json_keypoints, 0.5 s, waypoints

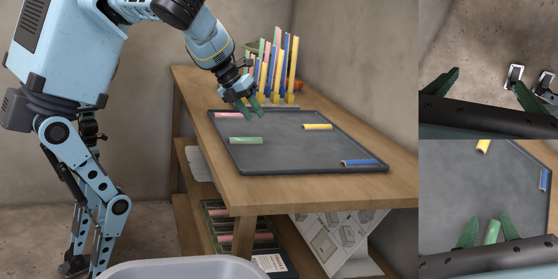R 338 -524 895, 49 -39 -78, 7 -88 47, 41. L 143 322 378, 1 0 -100, 1 -100 0, 110. Base. Camera -475 -1332 1287, 58 72 -39, 80 -60 7
{"right": {"points": [279.4, -478.0, 989.6, 335.6, -497.6, 881.1, 339.7, -551.1, 909.9]}, "left": {"points": [142.1, 322.0, 498.2, 143.3, 256.8, 378.3, 142.4, 386.8, 378.1]}, "base": [0.0, 0.0, 0.000]}

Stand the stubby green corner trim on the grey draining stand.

{"right": {"points": [216.4, -512.9, 959.9, 291.2, -518.9, 861.4, 263.5, -573.0, 862.4]}, "left": {"points": [142.0, 321.8, 498.2, 143.1, 256.6, 378.3, 142.2, 386.6, 378.1]}, "base": [0.2, 0.1, 0.000]}
